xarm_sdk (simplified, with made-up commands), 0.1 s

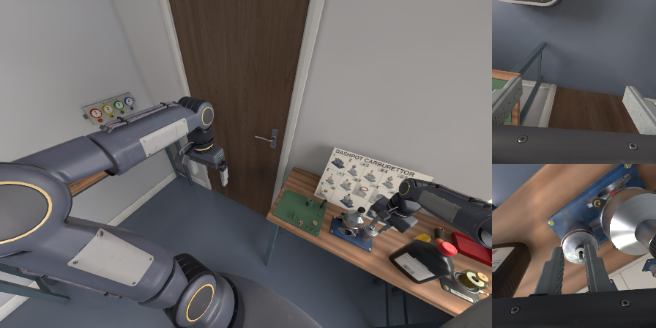R 543 -289 130, 0 0 -100, 59 81 0, 22. L 331 314 338, 0 0 -100, 0 100 0, 110. Base. Camera 48 37 742, 66 32 -68, 44 -90 0
right.set_servo_cartesian([542.9, -288.7, 129.6, 180.0, 0.0, 144.1])
right.set_gripper_position(167)
left.set_servo_cartesian([330.9, 314.3, 338.3, -180.0, -0.1, 180.0])
left.set_gripper_position(850)
base.move(0.0, 0.0, 0.0)

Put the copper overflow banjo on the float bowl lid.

right.set_servo_cartesian([505.0, -272.0, 131.1, 180.0, -0.1, 152.1])
left.set_servo_cartesian([330.0, 314.0, 338.6, -180.0, 0.0, 180.0])
base.move(-0.1, 0.0, 0.0)
